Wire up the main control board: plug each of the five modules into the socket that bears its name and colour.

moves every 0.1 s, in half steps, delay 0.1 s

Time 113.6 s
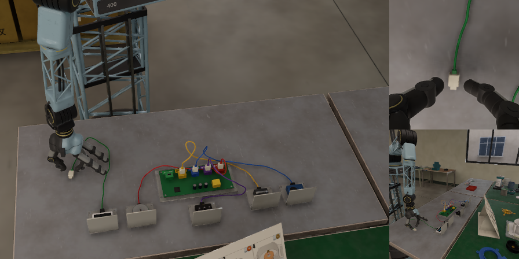C548 R407886543499600496600501499030t500472676i530625657m500525678r470625657e419701550

R502520501503500499500
R500512500
R498506499500500500500m500501500
R500506500
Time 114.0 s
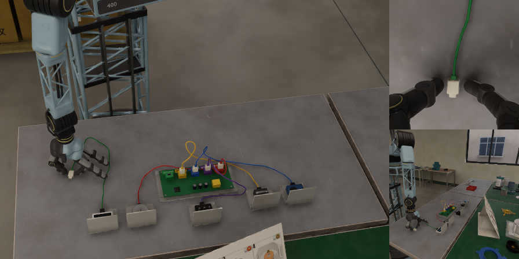C548 R408890542500600499600500499030t500472676i530625657m500526678r470625657e415705550

R500506500
hold
Rt500502500m500499501
R500504500i500499501m500498500
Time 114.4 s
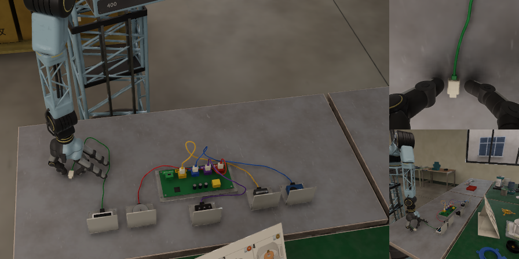C548 R408890543500600499600500499030t500473676i530625657m500526678r470625657e415705550

R500502500t500505498i500496503m500493498r500496503
R500500500t500508498i500493506m500489497r500493506
Rt500508498i500493506m500488497r500493506
Rt500507498i500492506m500492498r500492506
Rt500506499i500492506m500494499r500492506
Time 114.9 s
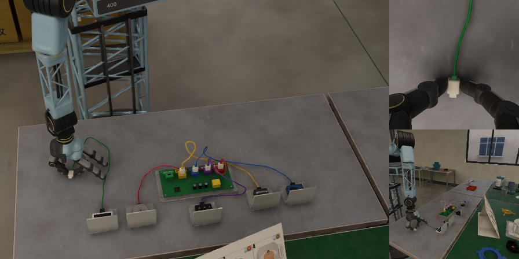C548 R408890542500600498600500499016t500478675i530619661m500518676r470619661e415705550

Ri500492506r500492506
R499498502i500492505m500493498r500492505
R500490500t500506499i500492505m500492498r500492505
R503480499i500492505m500491497r500492505
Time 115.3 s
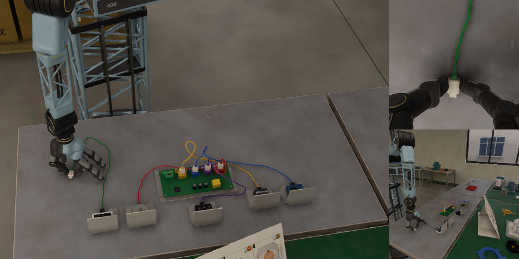C548 R408890543500600498600500499015t500480675i530610668m500518676r470610668e416705550

R515464499500498500500t500506498i500492505r500492505
R530452497498494499500t500507498i500492504m500491497r500492504
R550454495494486500500
R561464495489482501500e599468495
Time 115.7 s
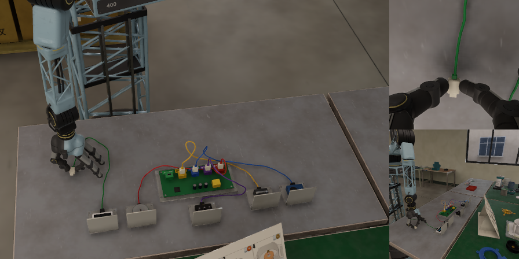C548 R410885542500600498600500500014t500480675i530602673m500517677r470602673e418699551

R569472495489478503500i500496502m500490497r500496501e613478495
R566480497486476504500e619488497
R568488497484474503500e625500499
R571490496482472504500e621506504
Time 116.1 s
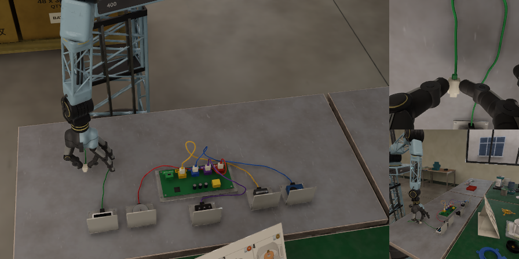C548 R424877541500599490599502516014t500480675i530596676m500518677r470595676e440694550

R583492496479466506500e623510509
R596496496479462508500e624514514
R605500495482460511500e618516518
R606504493486458510500e622518526
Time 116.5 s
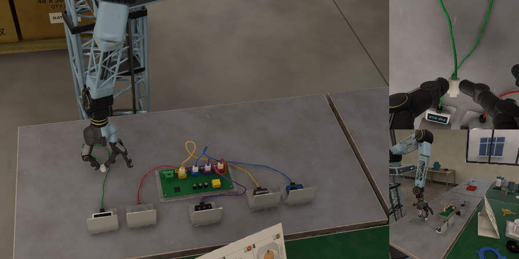C548 R440876540500597476592509538014t500480675i530594677m500517677r470594676e464695552

R606506493493458508500e620516531
R609508494501456509500e603508534
R609510494508458507500e567498526
R605512495516460503500e529492516
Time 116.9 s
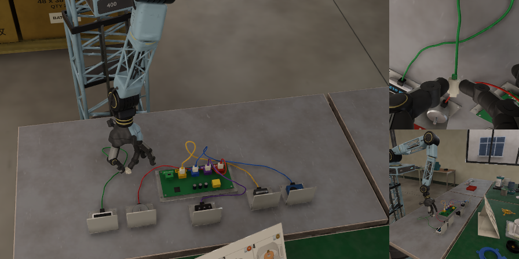C548 R462877539502596471576518563014t500480675i530594677m500517677r470594676e487698558

R590512496521468501500e484488499
R575510497524476497500
R553508499522486497500
R530504497518494496500
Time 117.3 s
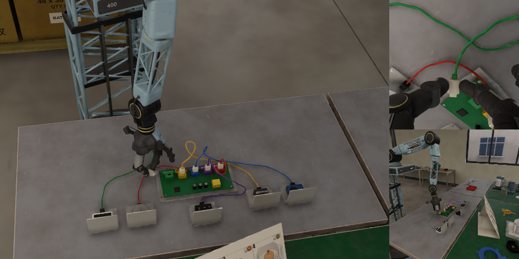C548 R480879539505598482560511579014t500480675i530594677m500517677r470594676e487696558

R515502499514498496500
hold
R500498500
hold
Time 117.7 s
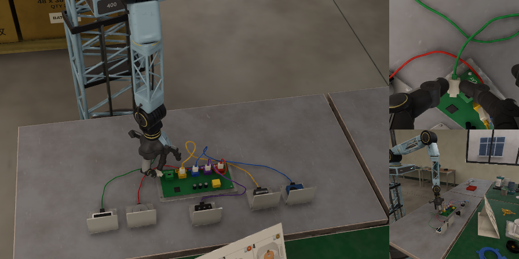C548 R486880539508600494556501583014t500480675i530594677m500517677r470594676e475696554

hold
R512502502499498497500
R525504506497498495500
R537506510496498494500
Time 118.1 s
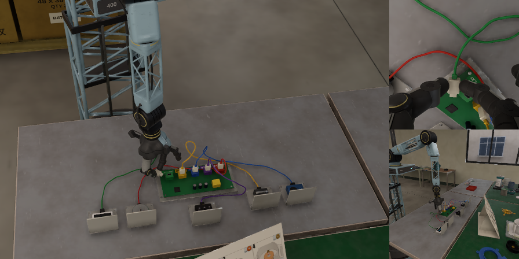C548 R487880539509599494556500583014t500480675i530594677m500517677r470594676e475696554

R539504511494500492500
R531506508495500490500
R517508506492500487500
R504510506485500480500
